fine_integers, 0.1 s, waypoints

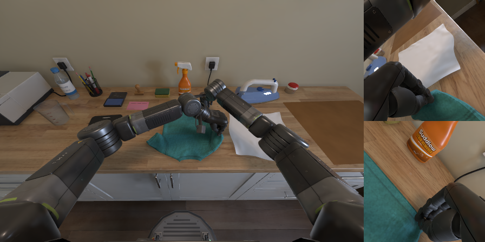R 655 -131 947, 2 -13 -99, 98 19 0, 0, tips 14 46 122, 23 51 126, 3 49 124, -13 51 122, -28 53 110. L 444 -165 986, 2 -18 -98, -13 98 -18, 0, tips 12 -52 122, 22 -47 125, 3 -53 127, -13 -47 122, -27 -49 109. Base. Head 0 48. Camera 73 -1 1480, 67 0 -74, 0 -100 0
65496,-13136,94652,19310,23460,-1330,0,1392,4562,12215,2298,5132,12603,299,4912,12448,-1286,5075,12189,-2779,5275,10960,44424,-16474,98646,-2066,31095,-2790,0,1247,-5186,12202,2151,-4747,12470,294,-5294,12688,-1267,-4703,12166,-2713,-4865,10876,0,0,0,-14,8355

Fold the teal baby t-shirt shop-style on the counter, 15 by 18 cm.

65501,-13169,94702,19312,23612,-1200,0,1387,4481,12209,2246,4955,12580,254,5083,12533,-1286,5083,12188,-2772,5283,10960,44404,-16438,98687,-2154,31122,-2580,0,2246,-9238,9217,1724,-2156,10898,497,-3544,11705,-1263,-4751,12155,-2708,-4952,10963,-95,-11,0,-44,8336
